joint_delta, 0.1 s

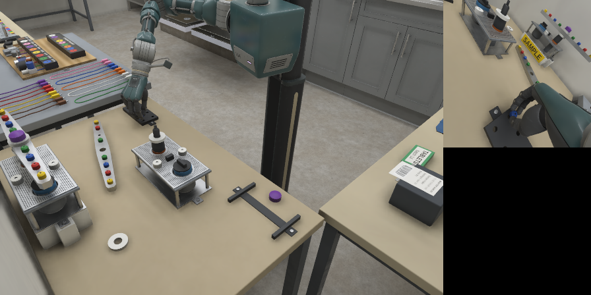R joints 95 60 -113 124 61 -41 34, 460 -106 838, -1 0 -100, 74 67 -1, 9, tips 15 35 124, 24 59 125, 6 58 125, -10 41 58, -21 41 53. Torso joints 622. Base. Camera 666 937 1458, -36 -71 -60, -89 46 -1

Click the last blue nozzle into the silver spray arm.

R506467517453529490504491t500506499i499497499m500497499r500500500l500500500
